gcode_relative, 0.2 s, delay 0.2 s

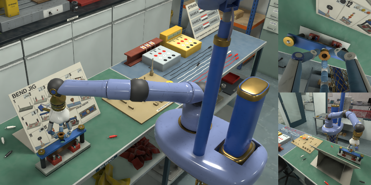R 448 485 145, 1 0 -100, -17 -98 0, 28, tips 0 -22 146, 19 11 146, -19 11 146. Base. Camera -542 1180 1218, 51 -63 -58, -75 -66 5

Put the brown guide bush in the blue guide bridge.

G91 G1 X-1.2 Y-0.6 Z-1.8 A0.0 B0.0 C0.0 S13.0
